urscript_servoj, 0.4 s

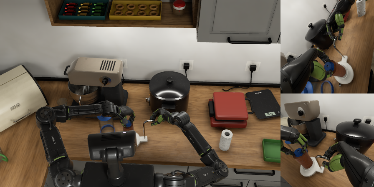R joints 44 43 -36 107 -112 62 -132, 520 -111 173, -8 64 -76, 99 13 0, 10, tips 15 34 124, 23 60 126, 6 59 125, -10 40 66, -21 39 60. L joints 106 31 -108 104 76 -47 42, 503 25 179, 0 0 -100, -77 64 0, 27, tips 15 -26 124, 23 -67 125, 6 -70 125, -10 -40 63, -21 -39 57. Torso joints 467. Camera -603 -194 1637, 67 9 -74, 8 -100 -4
servoj([0.7607, 0.7511, -0.6266, 1.8635, -1.9618, 1.0807, -2.3089]) # right
rq_move(228) # right
set_thumb([0.015, 0.034, 0.124]) # right
set_index([0.023, 0.060, 0.126]) # right
set_middle([0.006, 0.059, 0.125]) # right
set_ring([-0.010, 0.040, 0.066]) # right
set_little([-0.021, 0.039, 0.060]) # right
servoj([1.8440, 0.5426, -1.8836, 1.8233, 1.3306, -0.8254, 0.7370]) # left
rq_move(182) # left
set_thumb([0.015, -0.026, 0.124]) # left
set_index([0.023, -0.067, 0.125]) # left
set_middle([0.006, -0.070, 0.125]) # left
set_ring([-0.010, -0.040, 0.063]) # left
set_little([-0.021, -0.039, 0.057]) # left
set_torso([0.467])

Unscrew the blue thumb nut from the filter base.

servoj([0.7610, 0.7506, -0.6269, 1.8627, -1.9620, 1.0805, -2.3092]) # right
rq_move(229) # right
set_index([0.023, 0.060, 0.125]) # right
set_middle([0.006, 0.058, 0.125]) # right
servoj([1.8449, 0.3655, -1.8586, 1.8466, 1.1081, -1.3151, 1.6299]) # left
rq_move(224) # left
set_thumb([0.016, -0.038, 0.121]) # left
set_index([0.023, -0.061, 0.124]) # left
set_middle([0.006, -0.061, 0.122]) # left
set_ring([-0.010, -0.041, 0.062]) # left
